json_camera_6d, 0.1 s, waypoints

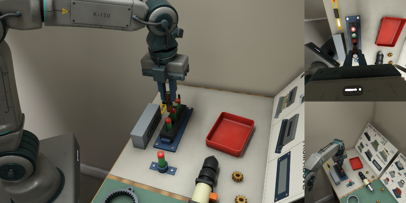R 44 -16 734, 13 77 63, 92 15 -37, 17. Camera 604, -13 -76 -63
{"arm": {"position": [0.044, -0.016, 0.734], "rotation": [0.381, -0.624, 0.682, 0.916, 0.153, -0.372], "gripper": 0.017}}

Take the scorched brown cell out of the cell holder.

{"arm": {"position": [0.032, -0.020, 0.718], "rotation": [0.381, -0.628, 0.679, 0.915, 0.153, -0.372], "gripper": 0.011}}
